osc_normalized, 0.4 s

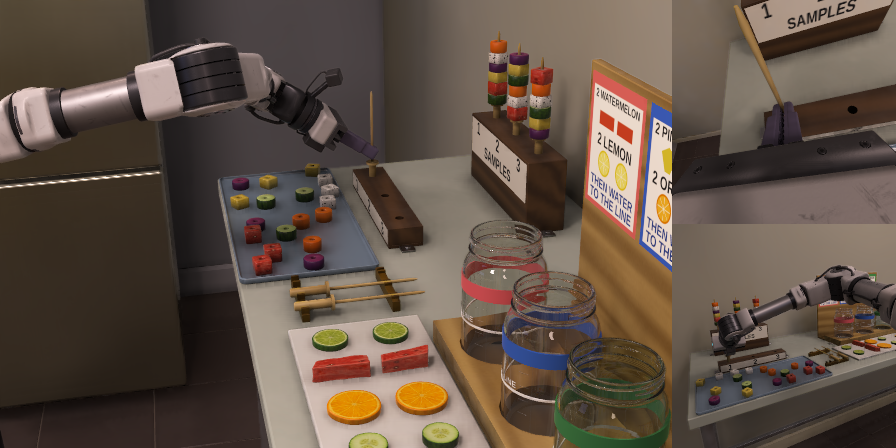R 797 398 82, 80 18 -57, 22 -98 -1, 3. Base. Camera 839 -1265 643, -6 92 -39, 100 5 -4

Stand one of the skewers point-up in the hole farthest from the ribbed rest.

[0.000, 0.000, -0.002, 0.002, -0.007, -0.002, 0.56, 0.000, 0.000, 0.000]
